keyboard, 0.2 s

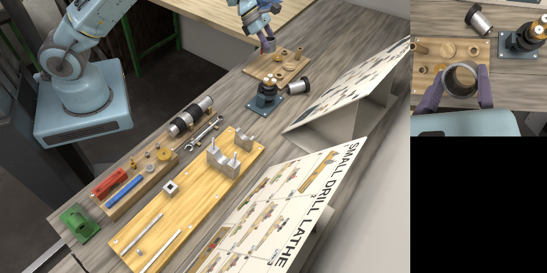R 200 500 793, 55 73 -41, -48 -13 -87, 51. Base. Camera 636, -2 78 62, 100 2 0

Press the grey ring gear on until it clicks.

> a1 r11 s36 i3 q6 j3 x10
